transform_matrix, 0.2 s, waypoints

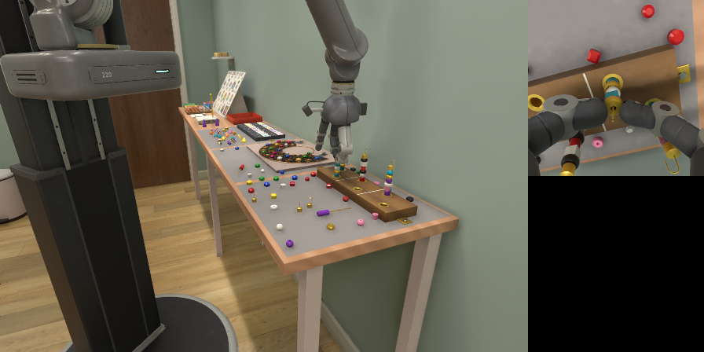R 455 409 874, -1 2 -100, -54 84 2, 9, tips 0 -19 158, 30 111 167, 0 13 160, -30 117 164. Base. Camera 693 -368 1138, -49 79 -36, 86 51 -3
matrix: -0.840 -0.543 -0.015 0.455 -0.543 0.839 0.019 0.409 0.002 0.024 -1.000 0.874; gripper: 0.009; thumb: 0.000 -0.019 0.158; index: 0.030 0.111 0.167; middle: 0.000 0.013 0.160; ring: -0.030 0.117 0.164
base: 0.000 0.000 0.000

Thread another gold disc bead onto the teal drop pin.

matrix: -0.840 -0.543 -0.015 0.455 -0.543 0.839 0.019 0.409 0.002 0.024 -1.000 0.875; gripper: 0.007; thumb: 0.000 -0.018 0.158; index: 0.030 0.111 0.168; middle: 0.000 0.012 0.160
base: 0.000 0.000 0.001
